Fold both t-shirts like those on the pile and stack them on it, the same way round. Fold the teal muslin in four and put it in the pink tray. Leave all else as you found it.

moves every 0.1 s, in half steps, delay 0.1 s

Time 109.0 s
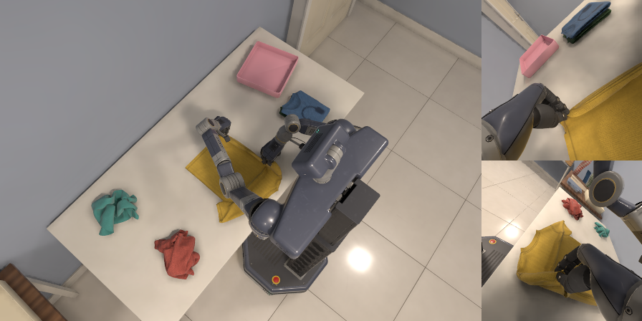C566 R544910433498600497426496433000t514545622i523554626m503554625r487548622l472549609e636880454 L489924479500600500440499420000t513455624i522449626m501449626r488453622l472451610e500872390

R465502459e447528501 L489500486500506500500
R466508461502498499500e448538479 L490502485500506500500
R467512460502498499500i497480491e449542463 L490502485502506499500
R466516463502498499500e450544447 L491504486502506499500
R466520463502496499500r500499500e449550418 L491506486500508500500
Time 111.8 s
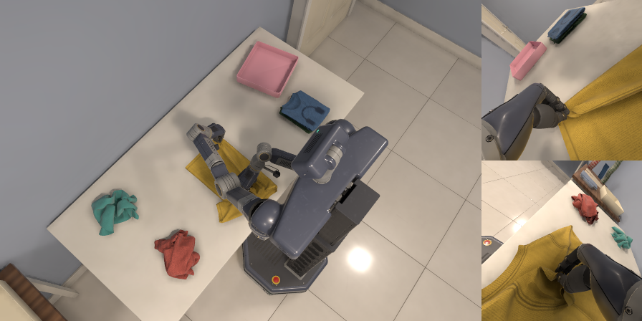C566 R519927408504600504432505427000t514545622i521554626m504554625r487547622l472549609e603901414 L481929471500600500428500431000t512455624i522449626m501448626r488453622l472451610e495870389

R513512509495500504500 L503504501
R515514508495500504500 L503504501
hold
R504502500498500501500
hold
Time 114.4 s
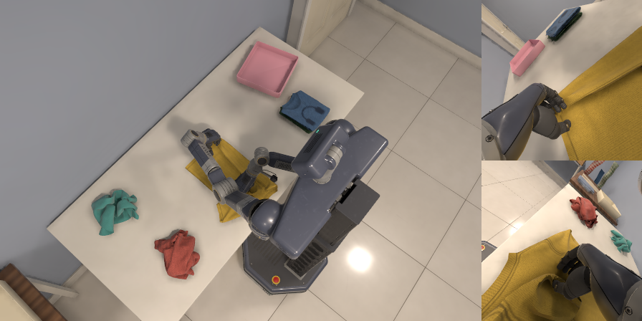C566 R515930403500600500432500426024t515528624i521566626m504566625r488566622l472568609e603901415 L475930464500600500428500431023t515472624i521434625m504434625r487434622l472432609e493873384

R495464494497508504500 L494464487503488496500
R496452495496514506500 L492450479505480497500
R497446499496520506500 L492444475505472497500
R501446506496526506500 L493446472503468496500
R504452513496528506500 L496450469503468496500
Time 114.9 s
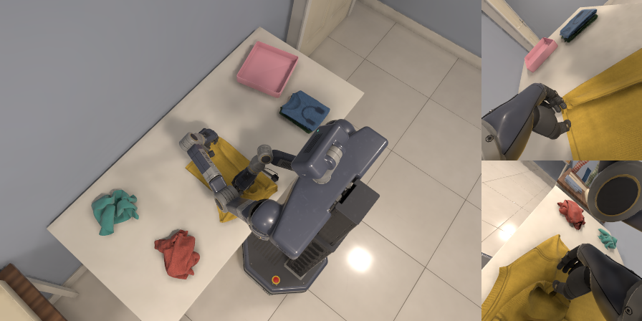C566 R514918402496600497423495436024t515528624i521566626m504566625r488566622l472568609e602901415 L473919460502600504441504419023t515472624i521434625m504434625r487434622l472432609e495880377

R507456519495528504500 L497454466502468499500
R508460525495528504500 L499458465502468499500
R511466532496528506500 L501464462504466498500
R514472538496526506500 L503470461504468498500
R514480533498520505500 L504480467501476497500
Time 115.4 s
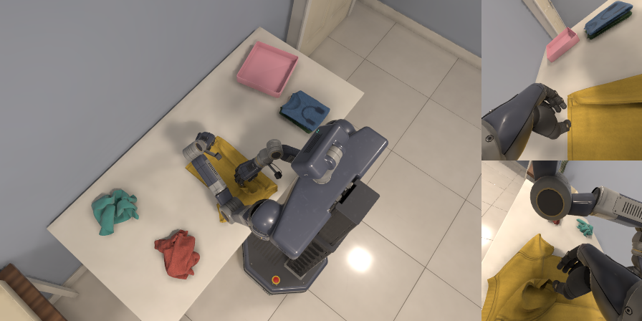C566 R515907410489599495410488459024t515528624i521566626m504566625r488566622l472568609e608900421 L472907451502600508470508405023t515472624i521434625m504434625r487434622l472432609e501888368

R510488526499514503500 L503488479499482498500
R506496513 L501494488500490500500
R504500503500502500500
R502500499
hold
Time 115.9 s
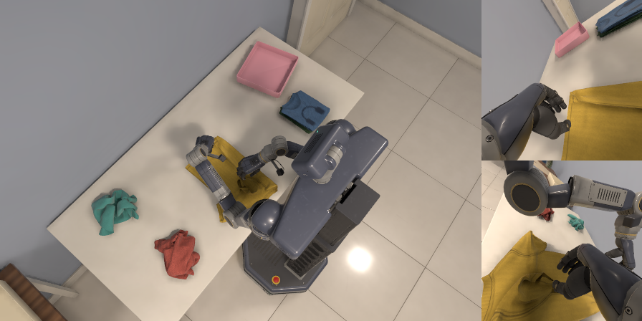C566 R517905414487599495406487467024t515528624i521566626m504566625r488566622l472568609e612899426 L472905447502600509481509402023t515472624i521434625m504434625r487434622l472432609e504892364

hold
Le483498488
Le468496475
Le465494473
Le465492473
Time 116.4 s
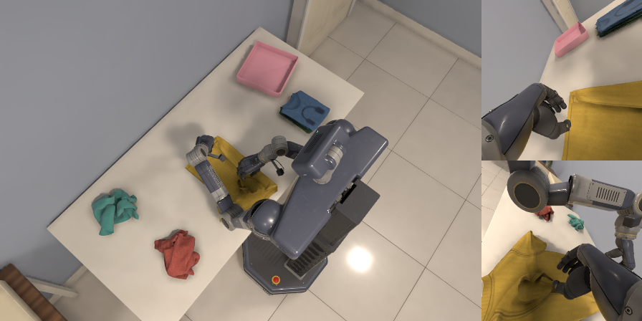C566 R517905414487599495406487467024t515528624i521566626m504566625r488566622l472568609e612899425 L472905447501600508481508402023t515472624i521434625m504434625r487434622l472432609e501891361

Le462488472
Le462486472
Le463484474
Le460480473
Re499500494 Le458478474
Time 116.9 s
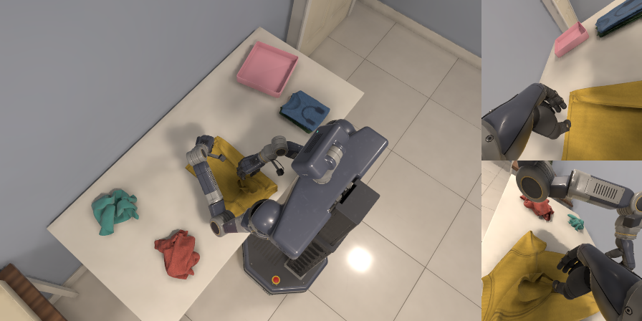C566 R517905414487599495406487467024t515528624i521566626m504566625r488566622l472568609e612899426 L472905447501600508481508402023t515472624i521434625m504434625r487434622l472432609e491888353

Le457474474
Le455470475
Le455466475
Le456460477
L504500498e456456477
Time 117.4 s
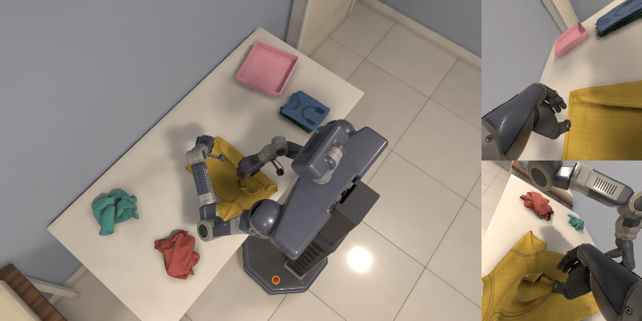C566 R517905414487599495406487467024t515528624i521566626m504566625r488566622l472568609e612899425 L472905447501600508481508402023t515472624i521434625m504434625r487434622l472432609e479881346

Le456452482
Le457448485
Le458442487
R502500499 Le460438491
Le464438495
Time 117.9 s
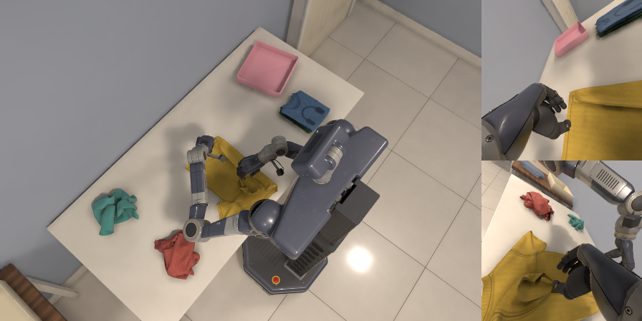C566 R517905414487599495406487467024t515528624i521566626m504566625r488566622l472568609e612899425 L472905447501600508481509402023t515472624i521434625m504434625r487434622l472432609e467867341

Le467434500
Le470430501
Le475432508
Le479430512
Le483430515
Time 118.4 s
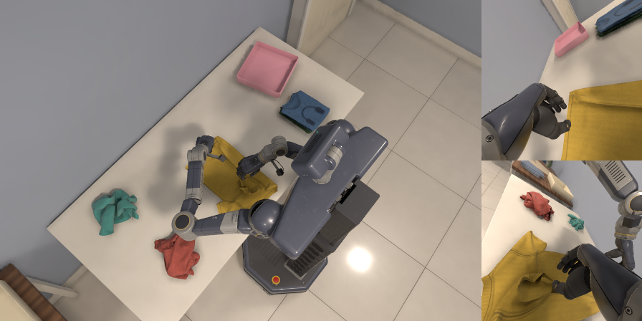C566 R517905414487599495406487467024t515528624i521566626m504566625r488566622l472568609e612899425 L472905447501600509481509402023t515472624i521434625m504434625r487434622l472432609e458848340

Le487432520
Le492436520
R504498505t500498500i500502500m500502500r500502500l500502500 L499498494t500504500i500496500m500496500r500496500l500496500e495444513
R513498518500502500500 L490494474e498474486
R518496533500504500500m500501500 L480490450502502499500e499500447
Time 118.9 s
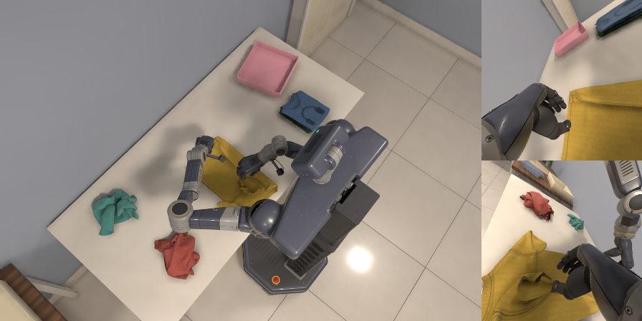C566 R517905415487599495406486467026t515527624i521567626m504567625r488567622l472569609e612899425 L471905446501600509481509402027t515474624i521432625m504432625r487432622l472430609e455830344

R520494546500504500500 L472486424e503510414
R518494556500506500500 L470486410504502498500e510516402
R508496558500506500500 L474488404504504498500e519522397
R495498558501506502500 L481492400504504498500e529526395
R481500553501508502500 L489496399504504498500e537520398
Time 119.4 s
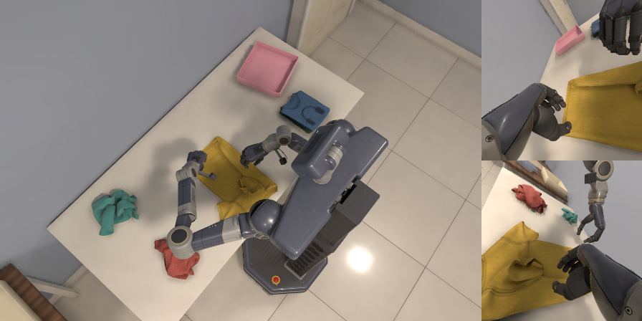C566 R521904430487599496405486472027t515526624i521568626m504568625r488568622l472570609e614899425 L463902423502599512479512403031t515476624i521430625m504430625r487430622l472428609e457831322

R470502548501506497500e380506398 L499498402502504499500e545520405
R453504536501500497500e351490399 L513500412502510499500e548524419
R441502529501494497500e359476437 L519504420502514499500e547524431
R426504527501492497500e374468470 L527510423502516499500e550522438
R412504525502492499500e388462490 L535514421502516499500e555518440
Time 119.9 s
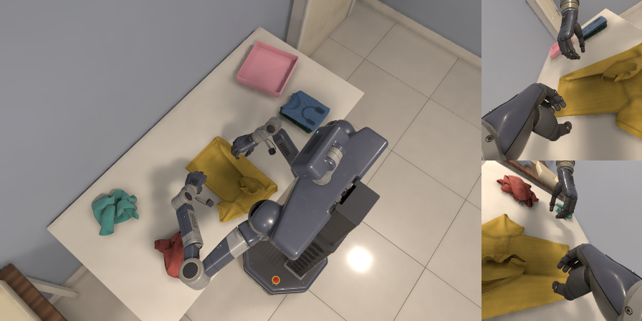C566 R508905441488599496405488473027t515526624i521568626m504568625r488568622l472570609e583898405 L465902398504599515471515406031t515476624i521430625m504430625r487430622l472428609e469838296

R405506519504492498500e403460502 L541516425501516497500
R402508514504492498500e418460511 L544518430499516498500
R401514506502490499500e429462514 L544522439500514500500
R402516499502490499500e437462517 L543522446500514500500
R404520491503490501500e445462515 L540524454500512500500
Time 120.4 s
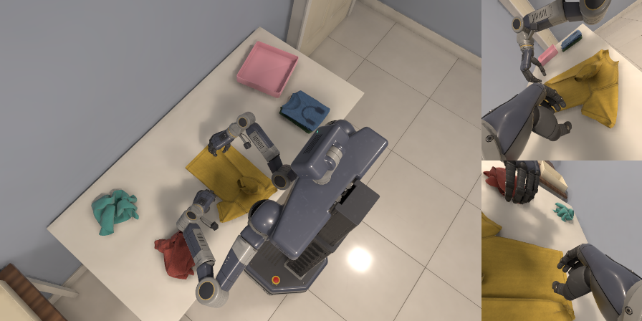C566 R481908445491600496407490463027t515526624i521568626m504568625r488568622l472570609e557887406 L475908379507599516458517411031t515476624i521430625m504430625r487430622l472428609e484842281

R406526481501488502500 L539526461499510498500
R409530473501488502500 L535530467499508498500
R413534467503490501500 L532530474500508500500
R429530468500492500500 L524524480500506500500
R451522473500494500500 L516518488500504500500
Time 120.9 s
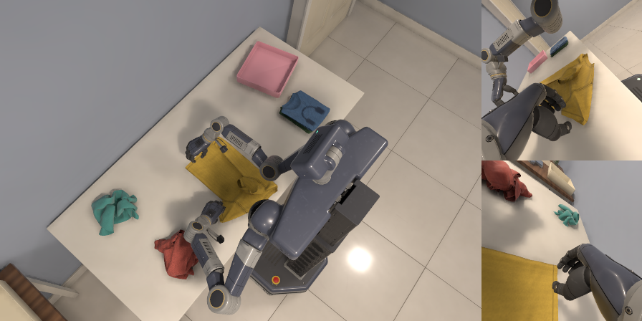C566 R456915440493600496412492453027t515526624i521568626m504568625r488568622l472570609e543876412 L484916370509598515450518415031t515476624i521430625m504430625r487430622l472428609e494845275

R476514483 L510510493
R493506490
hold
hold
hold
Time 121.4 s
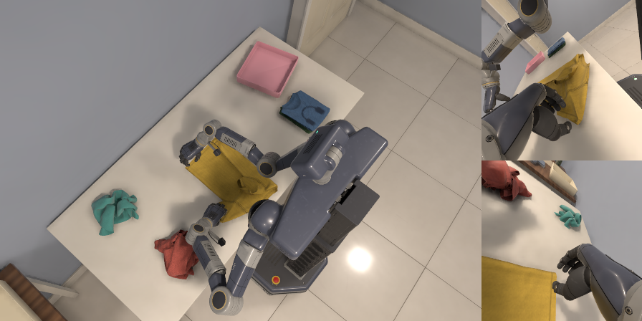C566 R451918437493600496413492451027t515526624i521568626m504568625r488568622l472570609e540872414 L486918368509598515449518416031t515476624i521430625m504430625r487430622l472428609e496847275

hold
L503500501
L502500504
hold
hold
R498510501500498500500 L509508505496500502500
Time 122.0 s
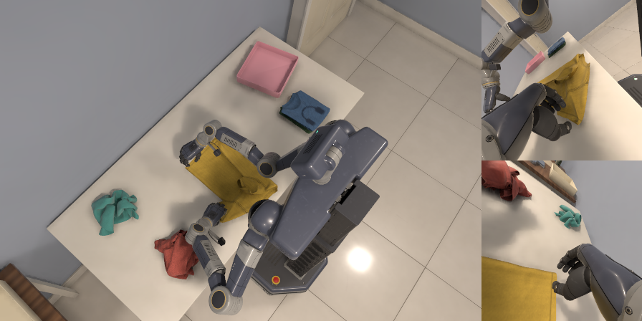C566 R451918437493600496413492452027t515526624i521568626m504568625r488568622l472570609e540872414 L486918368509598515449518416031t515476624i521430625m504430625r487430622l472428609e495847275

R494522501502494499500 L513518509493500503500
R491532500502490499500 L516528515490500507500e472498516
R491540500503490496500 L517538516488500508500e466500521
R496544500503492496500 L514544511490500507500e468504522
R499540498503494496500 L510544506492500506500
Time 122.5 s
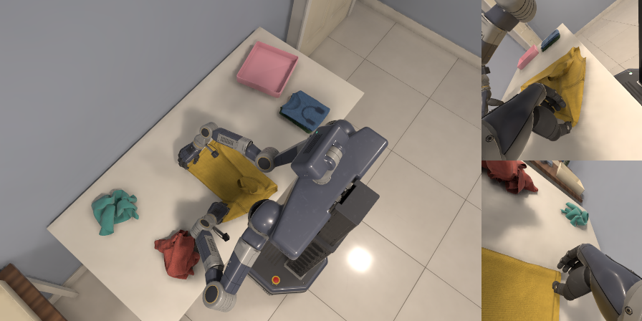C566 R448927437496600497416495446027t515526624i521568626m504568625r488568622l472570609e538870419 L489926371505600507448508415031t515476624i521430625m504430625r487430622l472428609e490847278

R504530498 L506534504494500505500
R504518500 L505522502
R503508501 L504510500498500501500
R504508498 L502504499
L500504500
